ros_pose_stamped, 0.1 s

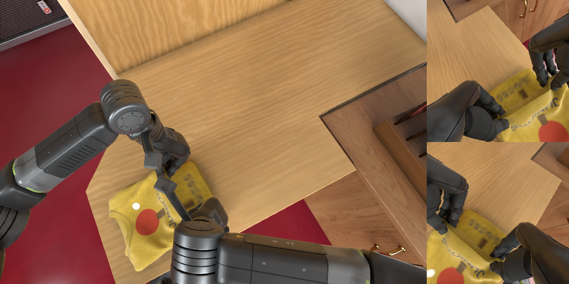R 379 43 939, -18 50 -85, 69 -55 -47, 1, tips 13 36 125, 20 52 126, 4 52 126, -13 48 122, -28 49 109. L 466 121 939, -48 23 -85, -48 74 47, 1, tips 18 -34 125, 21 -51 126, 3 -49 125, -12 -47 121, -28 -49 109. Base. Camera 361 -37 1532, 32 11 -94, 22 -97 -3
right_pose: {position: {x: 0.3789, y: 0.0428, z: 0.9389}, orientation: {x: -0.880, y: -0.386, z: -0.019, w: 0.277}}
right_gripper: {position: 0.0013}
right_thumb: {thumb_x: 0.0126, thumb_y: 0.0357, thumb_z: 0.1252}
right_index: {index_x: 0.0202, index_y: 0.0517, index_z: 0.1260}
right_middle: {middle_x: 0.0042, middle_y: 0.0524, middle_z: 0.1263}
right_ring: {ring_x: -0.0131, ring_y: 0.0483, ring_z: 0.1223}
right_little: {little_x: -0.0276, little_y: 0.0487, little_z: 0.1091}
left_pose: {position: {x: 0.4664, y: 0.1210, z: 0.9391}, orientation: {x: 0.305, y: -0.911, z: -0.192, w: 0.200}}
left_gripper: {position: 0.0011}
left_thumb: {thumb_x: 0.0184, thumb_y: -0.0337, thumb_z: 0.1253}
left_index: {index_x: 0.0211, index_y: -0.0509, index_z: 0.1258}
left_middle: {middle_x: 0.0028, middle_y: -0.0488, middle_z: 0.1250}
left_ring: {ring_x: -0.0125, ring_y: -0.0472, ring_z: 0.1214}
left_little: {little_x: -0.0281, little_y: -0.0489, little_z: 0.1091}
base: {forward: 0.0000, left: 0.0000, turn_left: 0.000}

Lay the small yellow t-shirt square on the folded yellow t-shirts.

right_pose: {position: {x: 0.3877, y: 0.0328, z: 0.9232}, orientation: {x: -0.877, y: -0.382, z: -0.009, w: 0.293}}
right_gripper: {position: 0.0000}
right_thumb: {thumb_x: 0.0189, thumb_y: 0.0694, thumb_z: 0.1100}
right_index: {index_x: 0.0196, index_y: 0.0339, index_z: 0.1178}
right_middle: {middle_x: 0.0044, middle_y: 0.0419, middle_z: 0.1209}
right_ring: {ring_x: -0.0127, ring_y: 0.0468, ring_z: 0.1216}
left_pose: {position: {x: 0.4744, y: 0.1114, z: 0.9233}, orientation: {x: 0.306, y: -0.905, z: -0.213, w: 0.203}}
left_gripper: {position: 0.0000}
left_thumb: {thumb_x: 0.0190, thumb_y: -0.0674, thumb_z: 0.1103}
left_index: {index_x: 0.0188, index_y: -0.0316, index_z: 0.1168}
left_middle: {middle_x: 0.0044, middle_y: -0.0410, middle_z: 0.1205}
left_ring: {ring_x: -0.0122, ring_y: -0.0476, ring_z: 0.1220}
left_little: {little_x: -0.0280, little_y: -0.0488, little_z: 0.1091}
base: {forward: 0.0001, left: -0.0001, turn_left: 0.000}
